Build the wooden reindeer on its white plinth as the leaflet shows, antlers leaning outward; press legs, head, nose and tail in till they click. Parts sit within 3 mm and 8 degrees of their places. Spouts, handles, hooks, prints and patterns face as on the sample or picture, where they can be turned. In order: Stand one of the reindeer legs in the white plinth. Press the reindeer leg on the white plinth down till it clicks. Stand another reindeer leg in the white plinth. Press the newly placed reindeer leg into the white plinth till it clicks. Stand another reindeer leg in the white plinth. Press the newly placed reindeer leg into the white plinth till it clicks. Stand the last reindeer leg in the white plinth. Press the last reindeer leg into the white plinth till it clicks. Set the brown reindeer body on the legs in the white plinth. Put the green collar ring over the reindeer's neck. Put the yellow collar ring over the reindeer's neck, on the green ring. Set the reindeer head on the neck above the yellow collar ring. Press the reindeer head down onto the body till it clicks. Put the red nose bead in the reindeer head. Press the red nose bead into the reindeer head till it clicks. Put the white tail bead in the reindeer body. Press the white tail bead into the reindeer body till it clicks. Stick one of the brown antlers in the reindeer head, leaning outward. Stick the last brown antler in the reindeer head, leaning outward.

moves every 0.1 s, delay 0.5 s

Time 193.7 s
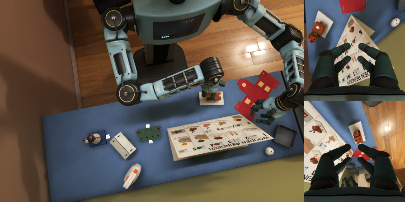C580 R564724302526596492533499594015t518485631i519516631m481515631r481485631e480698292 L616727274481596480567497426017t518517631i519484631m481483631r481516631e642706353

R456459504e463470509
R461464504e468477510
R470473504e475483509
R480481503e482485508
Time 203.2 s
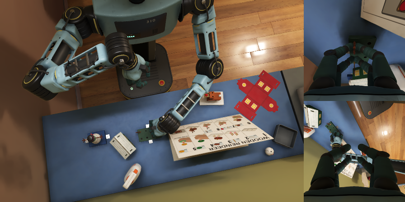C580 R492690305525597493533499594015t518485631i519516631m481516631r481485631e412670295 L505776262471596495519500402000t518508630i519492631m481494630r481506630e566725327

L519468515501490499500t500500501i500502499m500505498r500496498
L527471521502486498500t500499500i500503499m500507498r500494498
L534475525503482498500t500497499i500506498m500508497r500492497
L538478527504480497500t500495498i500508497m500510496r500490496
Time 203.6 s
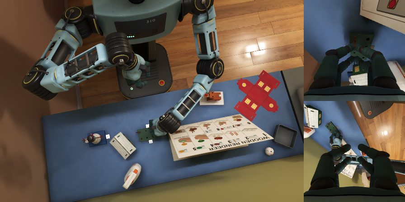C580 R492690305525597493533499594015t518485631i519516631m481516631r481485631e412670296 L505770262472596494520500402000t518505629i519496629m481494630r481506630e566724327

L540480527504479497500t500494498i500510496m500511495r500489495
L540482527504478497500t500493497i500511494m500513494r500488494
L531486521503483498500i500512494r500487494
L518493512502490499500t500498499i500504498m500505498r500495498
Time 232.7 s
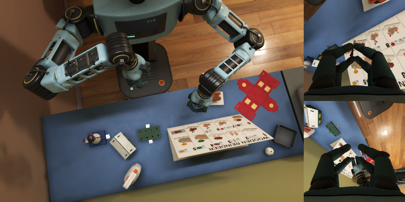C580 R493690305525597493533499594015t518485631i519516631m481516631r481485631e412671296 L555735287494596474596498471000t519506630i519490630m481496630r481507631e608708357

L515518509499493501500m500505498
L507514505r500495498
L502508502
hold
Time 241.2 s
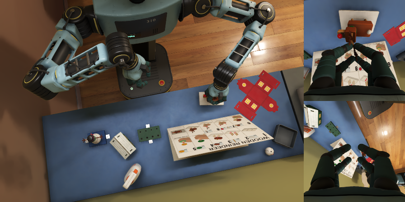C580 R493690305525597493533499594015t518485631i519516631m481516631r481485631e412670295 L577751296508596473600492504001t519506631i519489630m481495631r481508631e614703376

hold
hold
hold
hold
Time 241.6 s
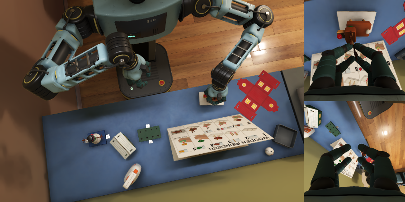C580 R493690305525597493533499594015t518485631i519516631m481516631r481485631e412670295 L577751296512596474599488503001t519506631i519489630m481495631r481508631e613705373

hold
L499500501500500499500
L499500501500500498500
L499499501500499497500
L500499501500499496500
L500499501500499495500
L500499501500499494500
L500499501500499494500
L499499501500500494500
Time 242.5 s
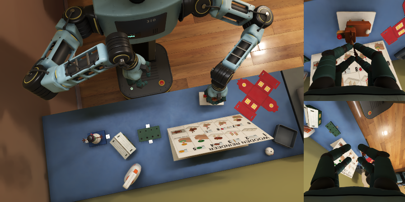C580 R493690305525597493533499594015t518485631i519516631m481516631r481485631e412670295 L577751296514596475599486503001t519506631i519489630m481495631r481508631e613706373

L499499501500500495500
L499499501500500495500
L500499501500499496500
hold
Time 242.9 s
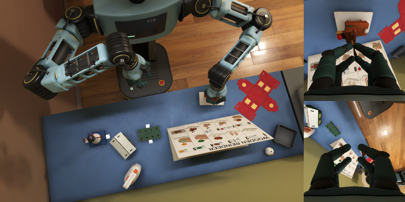C580 R493690305525597493533499594015t518485631i519516631m481516631r481485631e412670295 L577751296520595475598480504001t519506631i519489630m481495631r481508631e612707371

hold
L499500501500500499500
hold
hold
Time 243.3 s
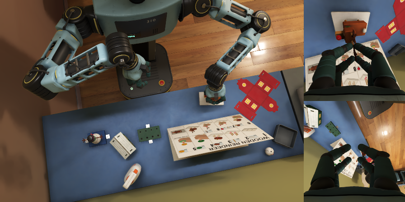C580 R493690305525597493533499594015t518485631i519516631m481516631r481485631e412670295 L578751297526593475597475504001t519506631i519489630m481495631r481508631e611708369

hold
hold
hold
hold
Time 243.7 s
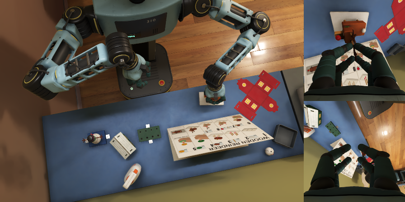C580 R493690305525597493533499594015t518485631i519516631m481516631r481485631e412670295 L578751297527593475596473505001t519506631i519489630m481495631r481508631e611709368

hold
hold
L500499501500500501500
L500499501500499502500
L500499501501499503500
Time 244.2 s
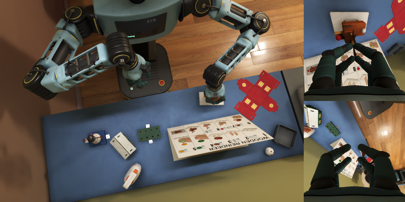C580 R493690305525597493533499594015t518485631i519516631m481516631r481485631e412670295 L578751297527593475596473505001t519506631i519489630m481495631r481508631e611709368

L500499501501498503500
L500499500501498503500
L500499500501498504500
hold
L500499501501499503500
hold
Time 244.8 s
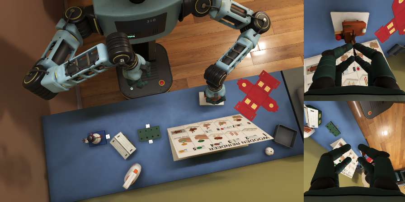C580 R493690305525597493533499594015t518485631i519516631m481516631r481485631e412670295 L578751297525594476597475505001t519506631i519489630m481495631r481508631e611708369

hold
hold
hold
hold
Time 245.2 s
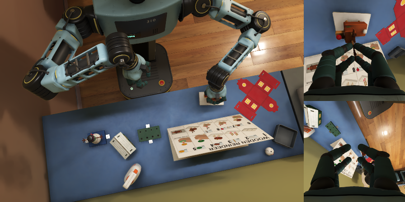C580 R493690305525597493533499594015t518485631i519516631m481516631r481485631e412670295 L578751296522595478598479507001t519506631i519489630m481495631r481508631e612708369

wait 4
L499500500
hold
hold
L499500501
hold
L499500501
L499500501
hold
L499500501
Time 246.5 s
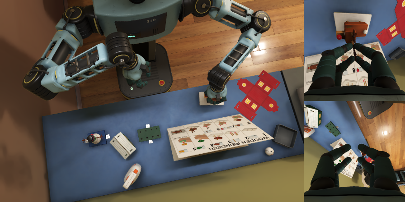C580 R493690305525597493533499594015t518485631i519516631m481516631r481485631e412670295 L578751296521595479598480507001t519506631i519489630m481495631r481508631e612708369

hold
hold
hold
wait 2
L499500501
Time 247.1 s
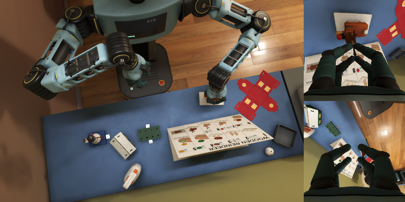C580 R493690305525597493533499594015t518485631i519516631m481516631r481485631e412670295 L578751296521595479598480507001t519506631i519489630m481495631r481508631e612708369

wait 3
L500500500500500501500t500493497i500509497m500511495r500489496
Lt500490495i500514494m500516491r500484492
L500501500500500502500t500489495i500515494m500517491r500483492
L500501501500500503500t500490495i500515493
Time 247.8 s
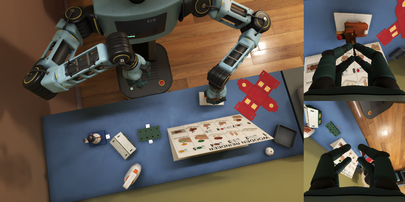C580 R493690305525597493533499594015t518485631i519516631m481516631r481485631e412670295 L578751297521595479598480507001t519506631i519489630m481495631r481508631e612708369

L500502501500500504500
L500502501500500504500
L500502501500500503500
L499501500500501503500t500489495i500517492m500518490r500482491
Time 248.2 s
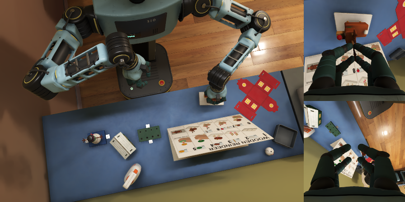C580 R493690305525597493533499594015t518485631i519516631m481516631r481485631e412670295 L578751296520596479598481507000t519505630i519490630m481496631r481507631e612708369

Lt500487493i500520490m500522487r500479488
Lt500485491i500523487m500525484r500476485
L499500501500500500500t500483490i500526484m500528481r500473482
Lt500481489i500529482m500530479r500470480
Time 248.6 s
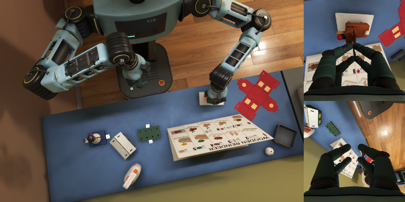C580 R493690306525597493533499594015t518485631i519516631m481516631r481485631e412670295 L578752296516597479599486507000t518505630i519490630m481496631r481507631e612707371

Lt500480488i500532479m500533476r500468477
hold
Li500527482
hold
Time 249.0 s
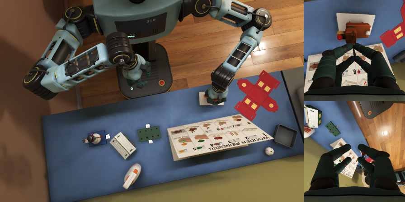C580 R493690305525597493533499594015t518485631i519516631m481516631r481485631e412670295 L578752296513597479599488506000t518504630i519490630m481496631r481506631e612707371

hold
Lt500485491i500526484m500529479r500471480
Lt500495496i500514492m500515490r500484490
L499498501t500508501i500498500m500496499r500502499
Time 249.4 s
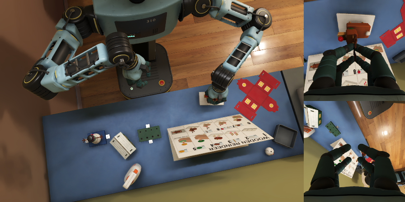C580 R493690306525597493533499594015t518485631i519516631m481516631r481485631e412670295 L578752296514597479599488506000t518502628i519494629m481497631r481506631e612707371

Lt500512502i500492501m500489500r500509500
L500498500500500501500i500492502
L500499500499500502500m500492501r500507501
L500499500499501504500
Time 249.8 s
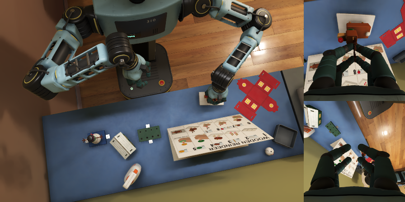C580 R493690305525597493533499594015t518485631i519516631m481516631r481485631e412670295 L578752296514597479599488506000t518502629i519492629m481496631r481506631e612707371

L499499500498502505500
L500499500498502506500
L499499500498502507500
L499499500498502506500
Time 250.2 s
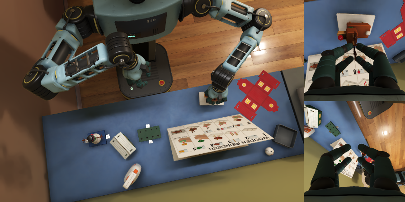C580 R493690305525597493533499594015t518485631i519516631m481516631r481485631e412670295 L578752296513597479599488507010t518513631i519487630m481488631r481513630e612707372

L499499500499502505500
hold
hold
hold
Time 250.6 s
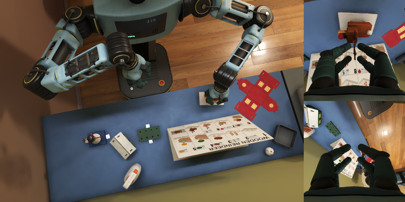C580 R493690305525597493533499594015t518485631i519516631m481516631r481485631e412670295 L578752296507597477600494505013t518515631i519485631m481485631r481515631e613705374

hold
hold
hold
hold
